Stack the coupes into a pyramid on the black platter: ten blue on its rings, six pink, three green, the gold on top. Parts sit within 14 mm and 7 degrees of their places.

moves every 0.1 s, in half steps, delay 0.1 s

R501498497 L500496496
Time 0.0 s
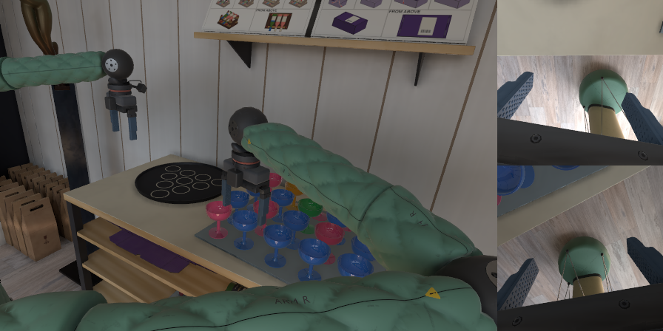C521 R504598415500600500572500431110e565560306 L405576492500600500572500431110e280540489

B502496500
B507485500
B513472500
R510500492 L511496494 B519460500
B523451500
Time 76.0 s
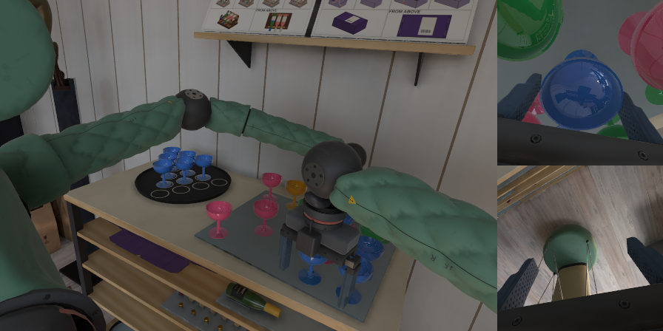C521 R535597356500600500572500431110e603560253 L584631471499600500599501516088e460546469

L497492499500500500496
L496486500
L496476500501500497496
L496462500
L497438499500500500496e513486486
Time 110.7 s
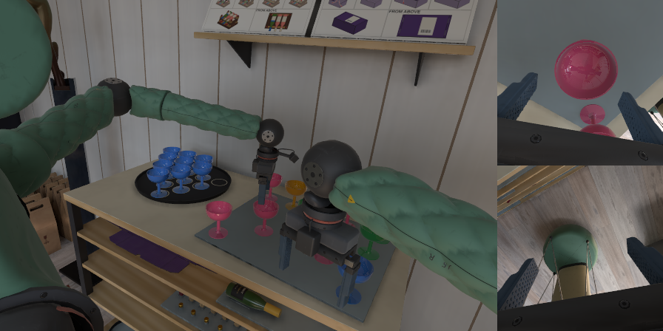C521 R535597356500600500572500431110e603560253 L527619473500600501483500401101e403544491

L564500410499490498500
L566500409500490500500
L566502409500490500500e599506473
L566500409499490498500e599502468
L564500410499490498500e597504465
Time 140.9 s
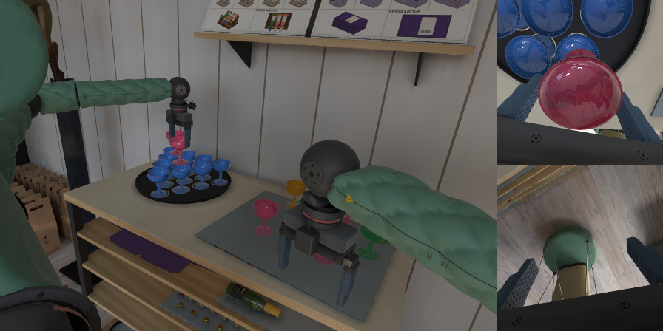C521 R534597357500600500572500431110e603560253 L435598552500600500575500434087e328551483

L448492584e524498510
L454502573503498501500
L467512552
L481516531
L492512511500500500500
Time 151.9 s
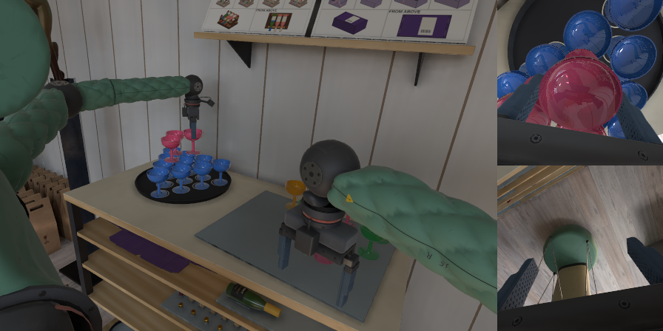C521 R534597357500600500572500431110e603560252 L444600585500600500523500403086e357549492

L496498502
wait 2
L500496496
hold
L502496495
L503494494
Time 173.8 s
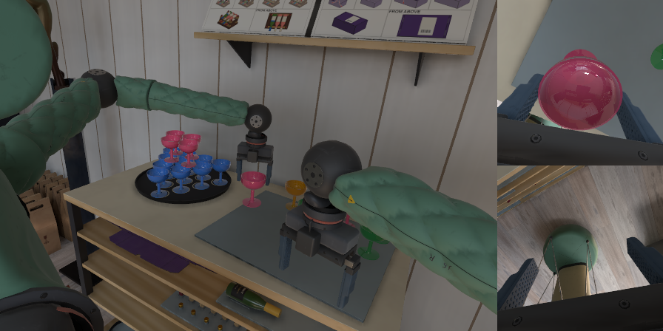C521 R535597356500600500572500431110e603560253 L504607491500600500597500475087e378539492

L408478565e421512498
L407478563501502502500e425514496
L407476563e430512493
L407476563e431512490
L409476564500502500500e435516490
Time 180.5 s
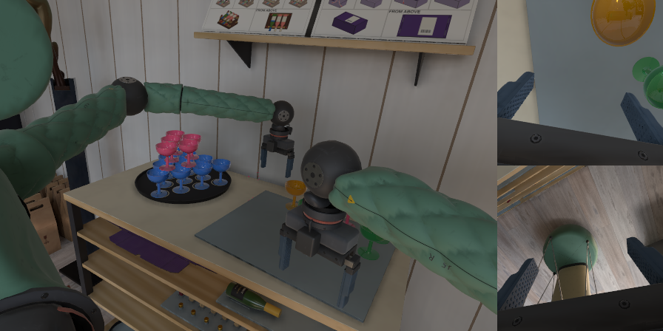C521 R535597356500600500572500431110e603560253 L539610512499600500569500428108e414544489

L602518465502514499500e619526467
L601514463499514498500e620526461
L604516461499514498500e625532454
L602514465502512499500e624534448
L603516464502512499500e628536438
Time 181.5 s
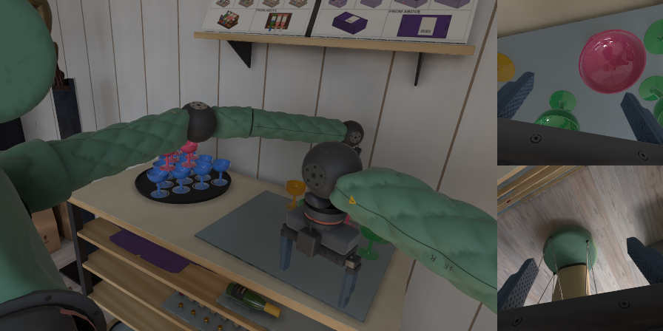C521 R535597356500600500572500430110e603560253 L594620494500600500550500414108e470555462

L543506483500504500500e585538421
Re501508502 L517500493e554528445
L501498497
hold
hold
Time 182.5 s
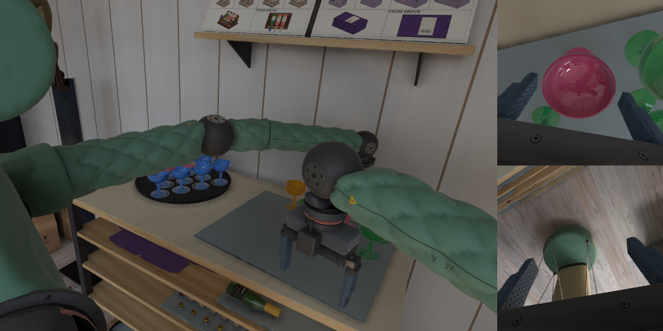C521 R535597356500600500572500430110e603560253 L600628492500600501549501413100e478561456

L496518497
L495506498500500500496
hold
L495494498500500500496
hold
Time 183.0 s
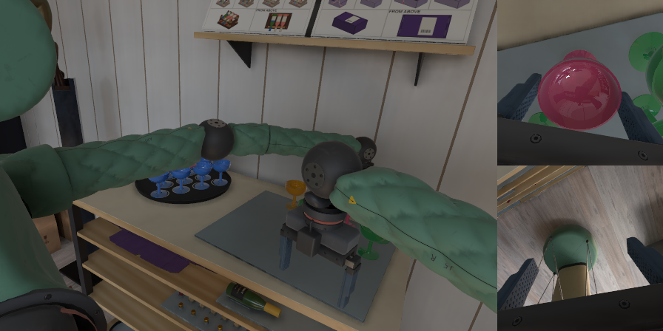C521 R535597356500600500572500431110e603560253 L600631492500600500549500413089e478563456

L495496498500500500496
hold
L496496497500500500496
L496494500
L495492498
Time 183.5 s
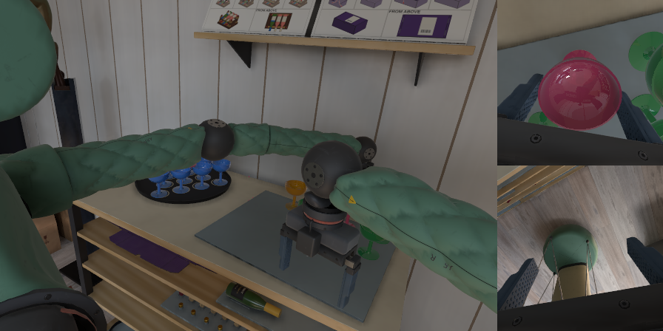C521 R535597356500600500572500431110e603560253 L601631492500600500549500413088e478563456

L495486498
L495474498
L494460501
L487436505e516482480
L476416511e505466488
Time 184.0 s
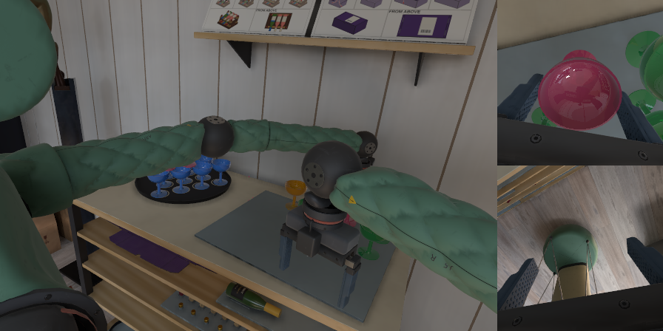C521 R535597356500600500572500431110e603560253 L600623492500600500549500413088e476559457

L460406522500502500500
L442410532500504500500
L426424543
L413440550499504498500e442478544
L407460556e437486544
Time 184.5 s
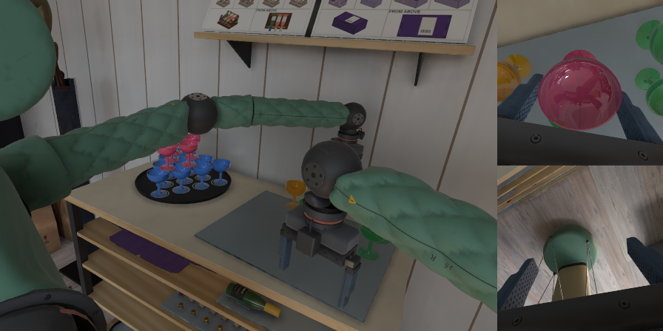C521 R535597356500600500572500431110e603560254 L584603502501600500547500412088e460546469

L404472558500504500500e436492542
L401486557499506503500e434502538
L400490560498506501500e432508538
L399496561500506500500e433510537
L397498561500506500500e430512534
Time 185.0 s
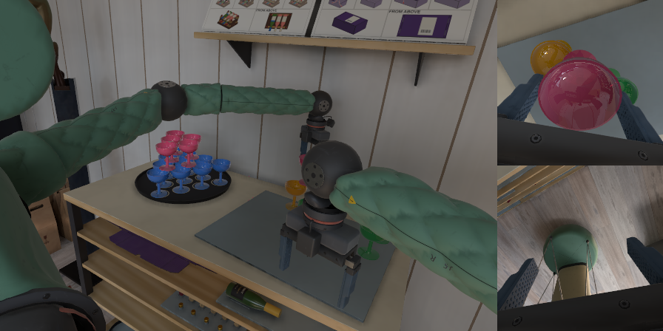C521 R535597356500600500572500430110e603560253 L556599518500600500542500409088e435542482

L398498559500508500500e432514530
L399498561500508500500e437510526
L400498560500506500500e439512522
L402496559500506500500e440514519
L399498561500506500500e442514518
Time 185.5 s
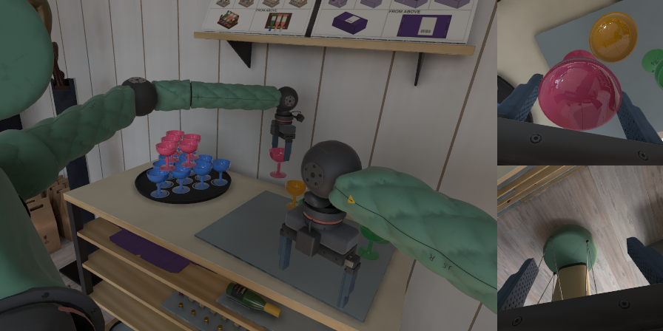C521 R535597356500600500572500431110e603560253 L533599533501600501537500407088e411543490

L401500557498508501500e446514514
L399500561498508501500e445514512
L399498561500506500500e447514511
L401498557501506502500e449514507
L401500557501506502500e453514505
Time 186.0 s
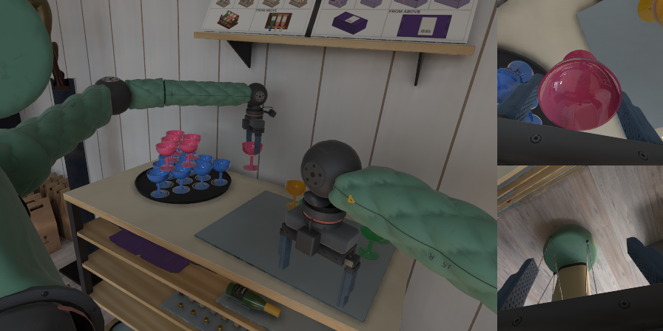C521 R534597356500600500572500431110e603560253 L504600550500600500530500405088e391544493

L402496559500506500500e455514505
L402496559500506500500e456516504
L402496559e460514502
L404498558500504500500e463512500
L406498554500506500500
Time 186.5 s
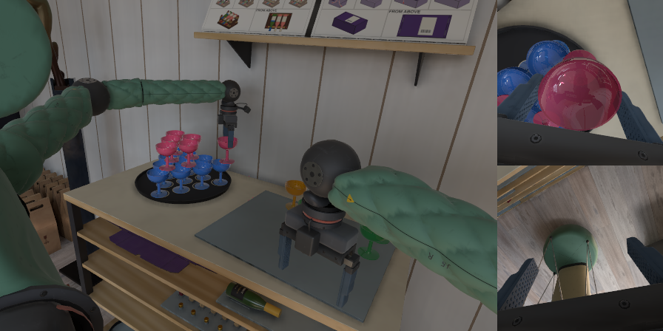C521 R534597357500600500572500431110e603560253 L478600566501600500525500403088e374546493

L412496551
L434496538501502502500
L454496525
L478496510
hold
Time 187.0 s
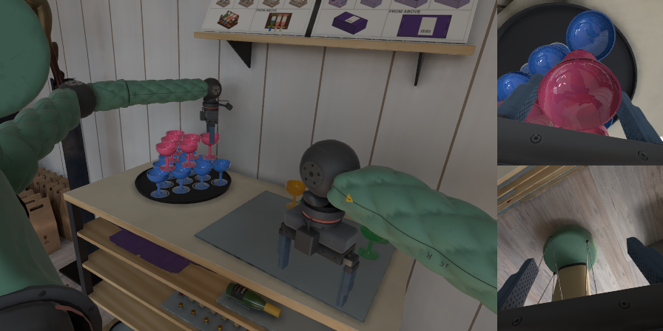C521 R534597357500600500572500431110e603560253 L465601574500600500524500403088e366549493

hold
hold
hold
L498506496
L498518496502502499500e518508504
L498522496e518508504
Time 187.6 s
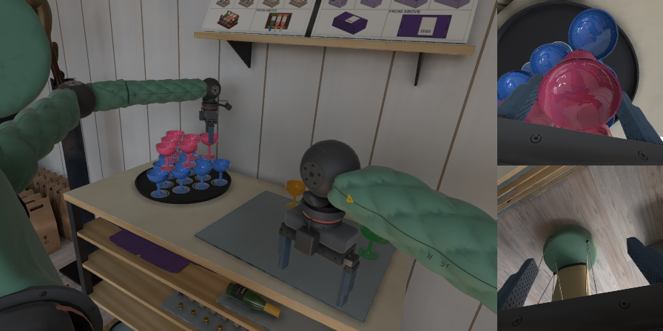C521 R534597357500600500572500431110e603560253 L464602574500600500524500403088e365549493

L500518496
L500512496
L500508496
hold
hold
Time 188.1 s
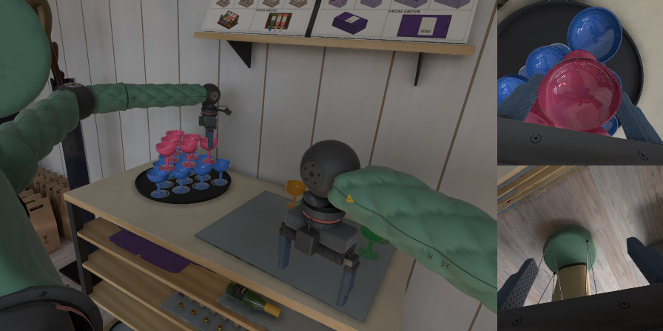C521 R534597357500600500572500431110e603560253 L464607574500600501523500403088e365550493

L498498496500500500520
hold
hold
hold
L500492496
L500472496
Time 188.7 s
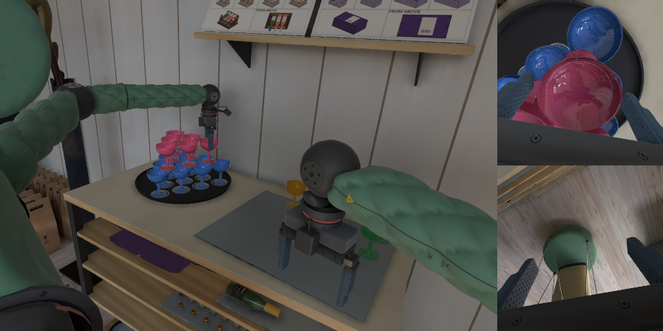C521 R534597357500600500572500431110e603560253 L464607574500600500523500403108e365550493

L502452495
L510432485499498498500
L526426472501496497500e529472498
L546450452502494495500
L564488433503492494500
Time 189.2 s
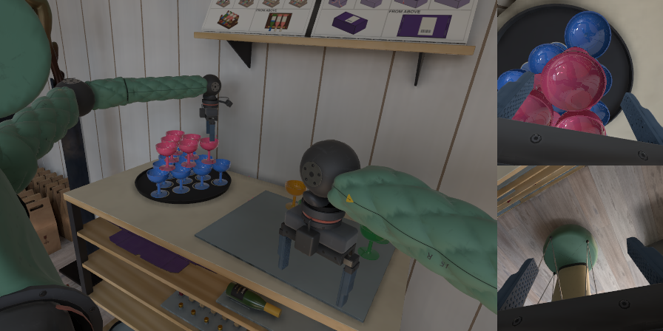C521 R534597357500600500572500431110e603560253 L468594570502600501525500403108e366545492

L574514423502490492500
L575520424501490490500e527506503
L577522421502488487500e530504504
L579520420504486486500e530508504
L576520422505486488500e532514505
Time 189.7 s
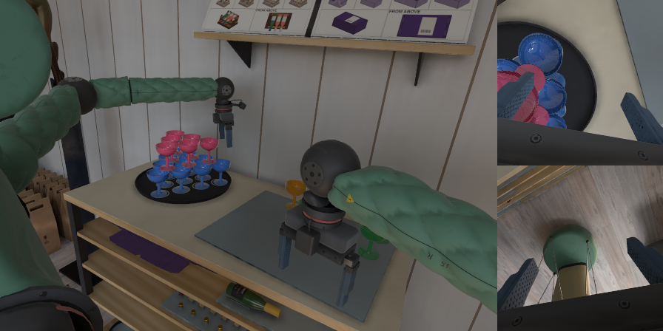C521 R534597357500600500572500431110e603560253 L488598551510599504534500406108e368546493

L577520421504486486500e537510505
L579522420504486486500e541510505
L579520420506484485500e546508504
L579520420507484487500e552506503
L576520422507484487500e554506502
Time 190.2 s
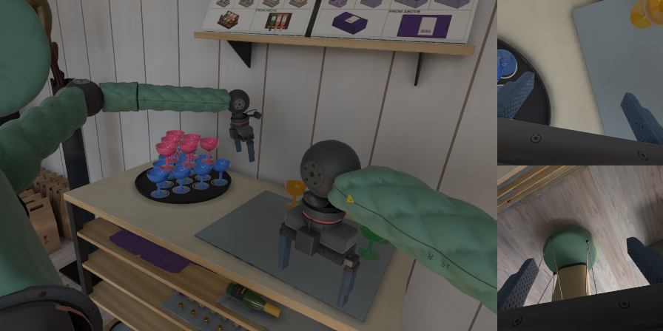C521 R534597357500600500572500431110e603560253 L509605531521597511547500412108e375547493

L577520423507486487500e556506501
L575520424508486486500e560508501
L575520424508486486500e568504499
L573520425508486489500e576502497
L577520423508486489500e584504495
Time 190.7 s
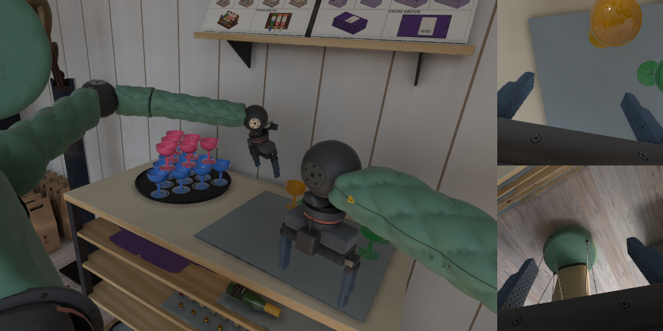C521 R535597356500600500572500430110e603560253 L532611510530593523560500420108e389546493

L575520424508486489500e583508493
L574520423508488489500e588510490
L574520423507488492500e595510486
L570520427507490492500e592508484
L564518433505492493500
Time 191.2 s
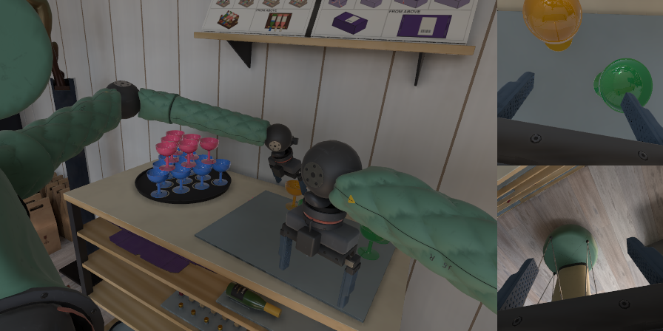C521 R535597356500600500572500431110e603560253 L552618490534588533569500427108e410546491

L547512449504494495500
L533508464503496496500
L514502483
hold
hold
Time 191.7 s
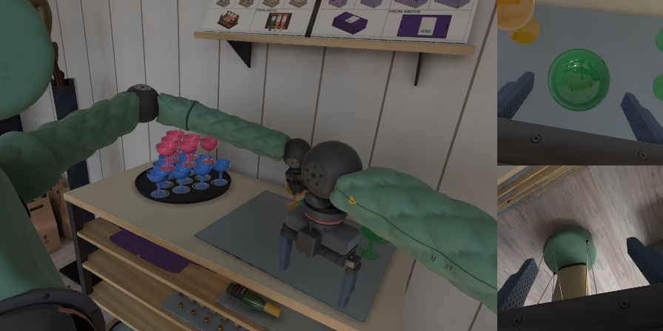C521 R535597356500600500572500431110e603560253 L561620482535587536571500430108e419548489

hold
hold
hold
L496498500
L494498501
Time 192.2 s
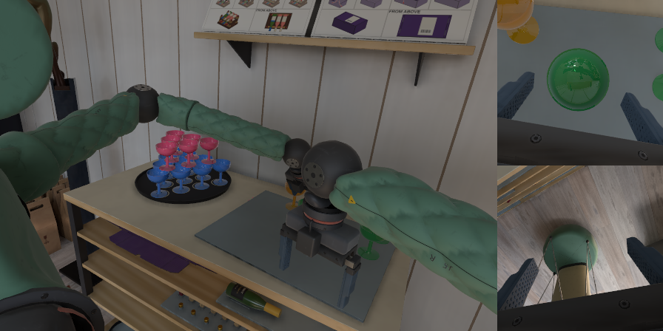C521 R535597356500600500572500430110e603560253 L561620482535587535571500430108e419548489

hold
hold
hold
L504510507500500500496
L509526513e525520495
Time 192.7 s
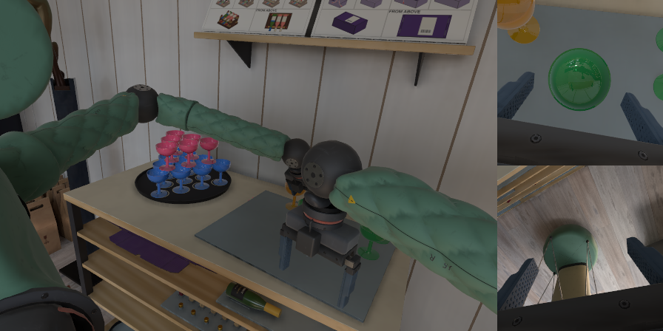C521 R535597356500600500572500431110e603560253 L560620482536587535571500430108e419548489

L512538518e531526494
L514538517500500500496
L511530512
L505518509502500499496
hold
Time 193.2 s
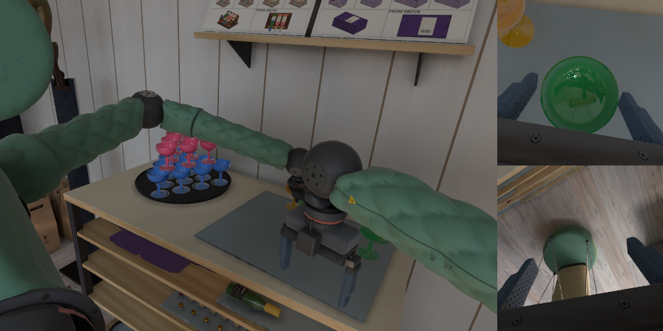C521 R535597356500600500572500431110e603560253 L564630487535587536571500430096e423553488

L498498501500500500496
hold
L497496499500500500496
hold
L496496500500500500496
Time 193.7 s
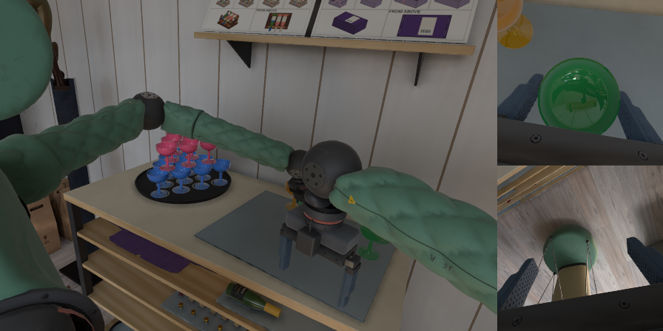C521 R535597356500600500572500431110e603560253 L564630487535587536571500430088e423553488

L496494500
L497488499500500500496
L498474501
L496462502
L488440507e495478498
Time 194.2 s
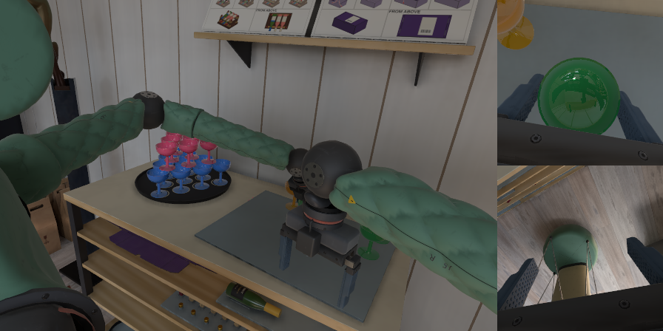C521 R535597356500600500572500431110e603560253 L564626487535587536571500430087e422551488

L479422512e484468500
L467408523e470466503
L453410531500498500500e462470505
L438416545e448474508
L430430552500498500500e440484511
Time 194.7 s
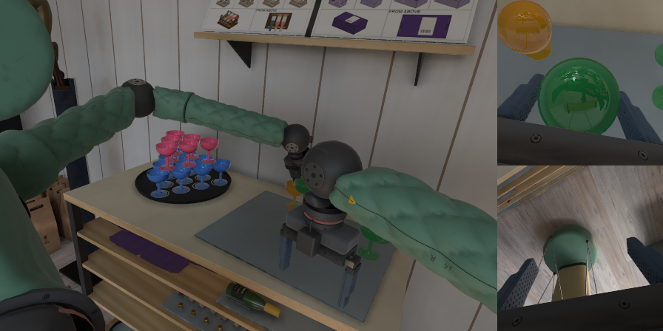C521 R535597356500600500572500431110e603560253 L557607492535586536571500430087e410541490

L423442559500498500500e435492511
L419450561500496500500e430494509
L417462562e431500508
L414464563500496500500e429504507
L410468565500496500500e428508506
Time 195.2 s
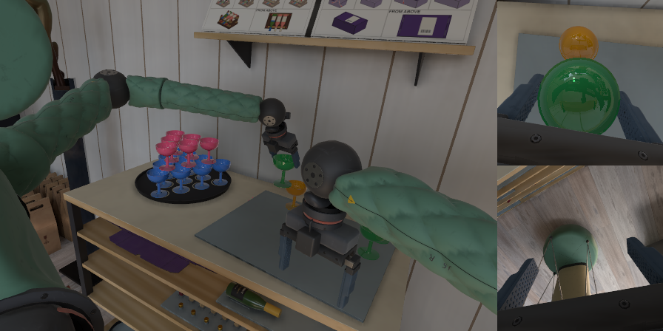C521 R535597356500600500572500430110e603560253 L536594508534587537573500432087e388538492

L410472565500496500500e431510504
L412472564500496500500e430512502
L414474563500496500500e436508499
L414474563500496500500e439510497
L414472563500496500500e441512496
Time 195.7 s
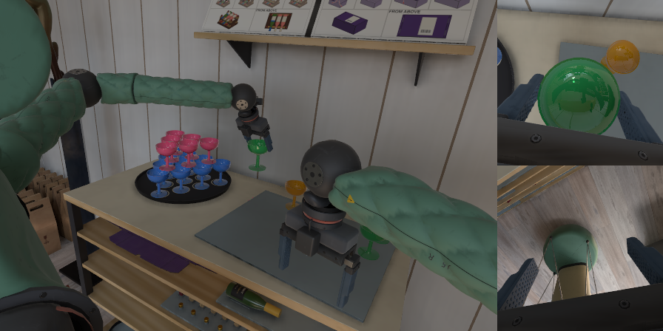C521 R534597356500600500572500431110e603560253 L511587527533586538576500435087e366540491

L414470563500496500500e443514495
L414472563500496500500e449510494
L412474564501496502500e452508492
L414472563501496502500e454510491
L414472563500496500500e457512492
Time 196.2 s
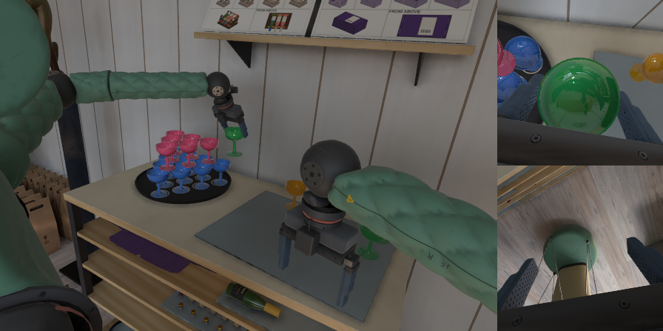C521 R534597357500600500572500431110e603560253 L487580544531587539578500437087e348542488

L416472560500496500500e461510492
L415472561500496500500e466510492
L414470563500496500500e467508491
L414470563502496499500
L415470561503496501500
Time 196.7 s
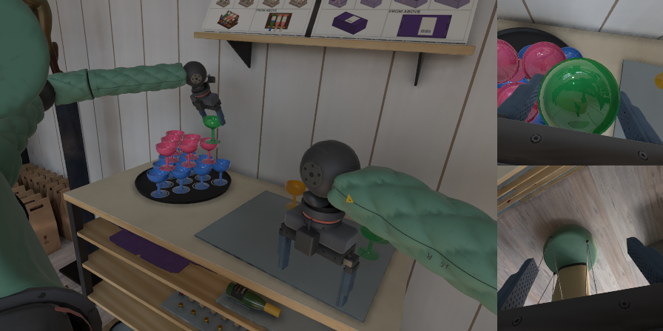C521 R534597357500600500572500431110e603560253 L467574560531587539580499439087e335545485

L413474562501496502500
L414476563500496500500e484506495
L412480564500496500500e483504494
L413486562e486508496
L418498559503498501500e490512499
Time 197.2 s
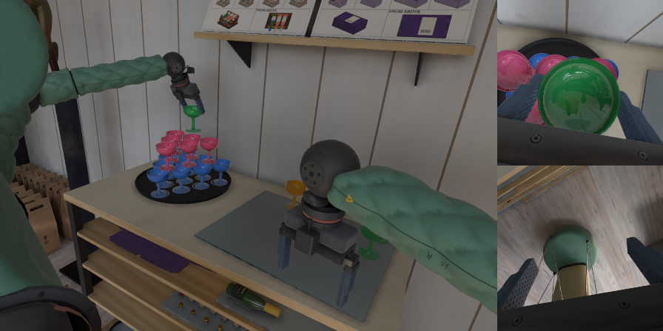C521 R534597357500600500572500431110e603560253 L444569577529587540581500442087e326548481

L428512551503496501500e493510499
L452524533e498510501
L476526515e504508503
L492516502500500500500
hold
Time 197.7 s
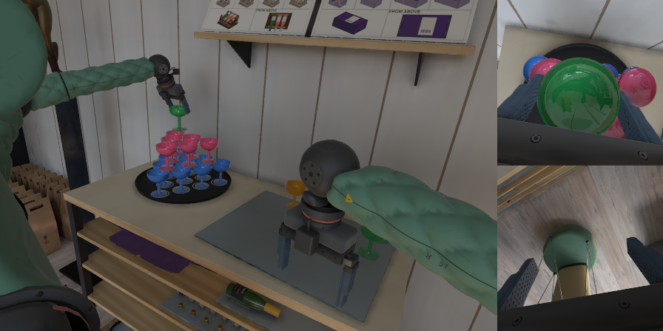C521 R534597357500600500572500431110e603561252 L430575587528586542582500443087e322551480

L500496496
hold
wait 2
L502494495
L503494494
hold
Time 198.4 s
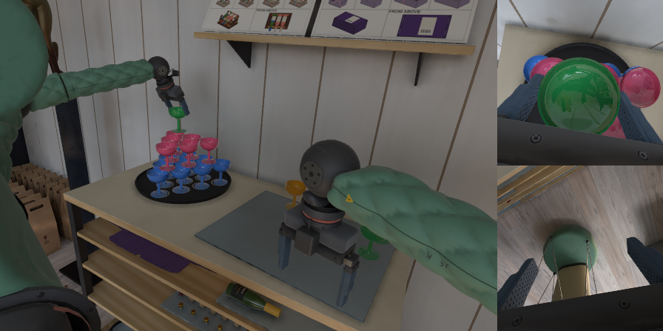C521 R534597357500600500572500431110e603561252 L430575587528587541582500443087e322551480

hold
hold
L500506496
L500516496
L500520496
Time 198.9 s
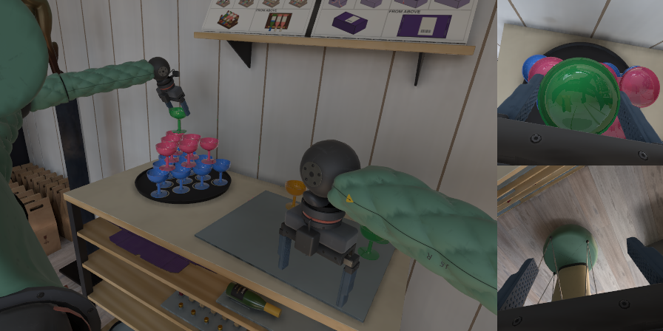C521 R534597357500600500572500431110e603561252 L431577586528587541582500443087e322552480

L500518496
L500512496
L500506496
L500500496
hold
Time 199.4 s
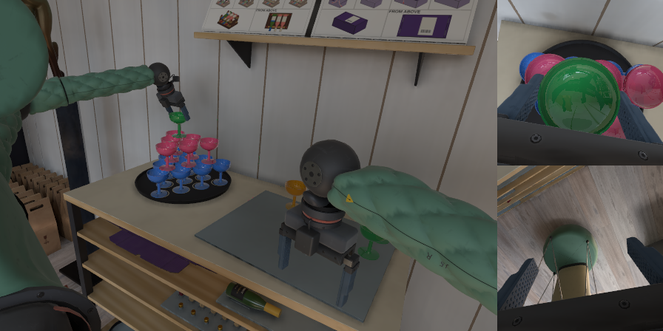C521 R534597357500600500572500431110e603561252 L431581586528586542582500443087e321553480

hold
hold
L501498497500500500521
hold
hold
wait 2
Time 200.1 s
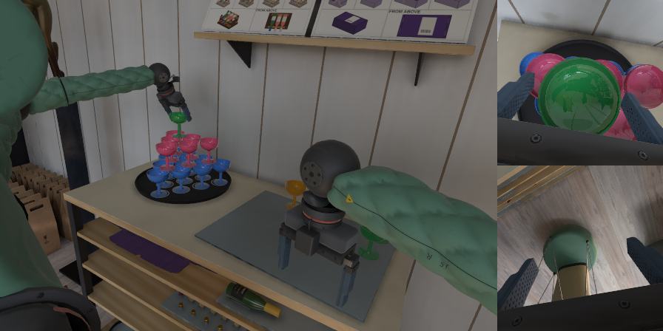C521 R534597357500600500572500431110e603561253 L431581586528587541582500443108e321553480

hold
L500482496
L500462496
L503436494
L507414492e527470508
L524420478
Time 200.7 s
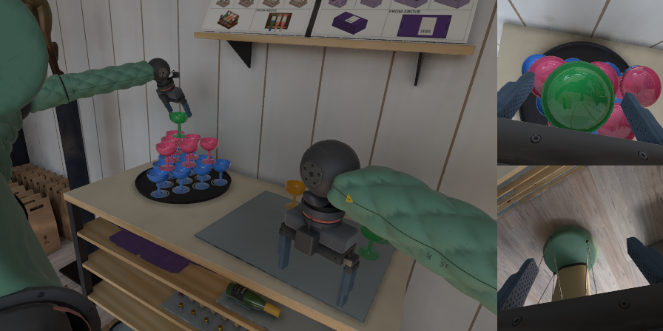C521 R534597357500600500572500431110e603561252 L431570586528586541582500443108e323550480

L548452458
L570486441
L579512436e535490513
L583524431e537488514
L586524428
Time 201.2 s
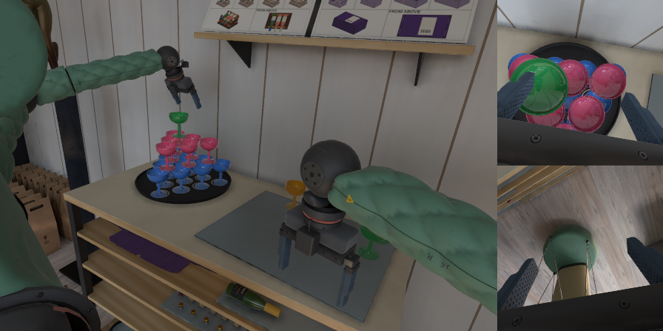C521 R534597357500600500572500430110e603560253 L447566574528586542582500443108e329546482

L583524427
L582524430
L582524430e553488517
L584526429e557484516
L586524428e562488518
